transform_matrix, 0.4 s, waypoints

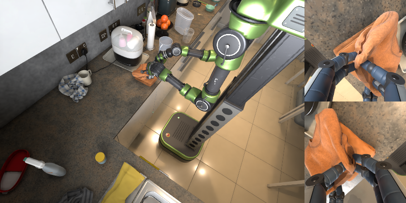R 487 15 1004, 24 15 -96, -74 -62 -28, 2, tips 0 -18 145, 12 1 145, -12 1 146. L 489 113 1005, 24 -15 -96, 79 -55 28, 2, tips 0 17 144, 12 -3 146, -12 -2 145. Base. Camera 92 821 1903, 23 -49 -84, -84 -54 9
right matrix: 0.634 -0.736 0.236 0.487 -0.773 -0.616 0.153 0.015 0.033 -0.280 -0.960 1.004; gripper: 0.002; thumb: 0.000 -0.018 0.145; index: 0.012 0.001 0.145; middle: -0.012 0.001 0.146
left matrix: 0.568 0.787 0.239 0.489 0.823 -0.549 -0.148 0.113 0.015 0.281 -0.960 1.005; gripper: 0.002; thumb: 0.000 0.017 0.144; index: 0.012 -0.003 0.146; middle: -0.012 -0.002 0.145
base: 0.000 0.000 0.000

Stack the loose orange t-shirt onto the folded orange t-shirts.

right matrix: 0.641 -0.736 0.217 0.472 -0.767 -0.623 0.154 0.011 0.022 -0.266 -0.964 0.977; gripper: 0.000; thumb: 0.000 0.010 0.130; index: 0.012 -0.018 0.134; middle: -0.012 -0.022 0.133
left matrix: 0.568 0.794 0.218 0.474 0.823 -0.548 -0.149 0.110 0.001 0.264 -0.965 0.978; gripper: 0.000; thumb: 0.000 -0.009 0.131; index: 0.012 0.019 0.133; middle: -0.012 0.018 0.134
